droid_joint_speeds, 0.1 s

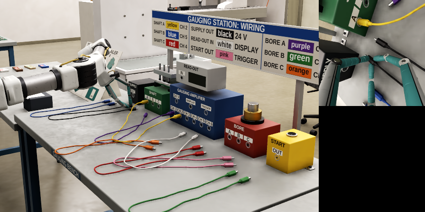R joints 108 -5 -86 62 -120 82 70, 750 198 864, 58 -1 -82, -82 3 -58, 13, tips 0 -14 200, 11 5 199, -11 5 199. Torso joints 185. Base. Camera 98 -1699 1447, 38 88 -28, 92 -39 -1

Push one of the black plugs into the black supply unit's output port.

[0.11, -0.01, 0.07, -0.02, 0.07, 0.09, -0.05, 1.00, 0.000, 0.000, 0.000, 0.000, 0.000, 0.000, 0.000, 0.000, 0.000, 0.001, 0.000, 0.000, 0.00]
